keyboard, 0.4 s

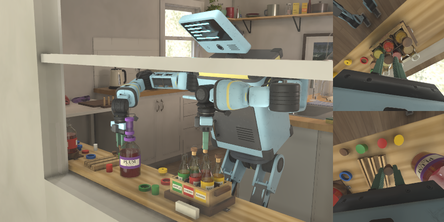R -232 487 1725, 0 100 0, 70 0 -72, 25. L 157 377 1338, 0 100 0, -10 0 -100, 25. Base. Camera 599, 0 18 98, 100 0 0

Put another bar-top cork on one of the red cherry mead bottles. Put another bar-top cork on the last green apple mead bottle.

R> x6 L> f20 x6
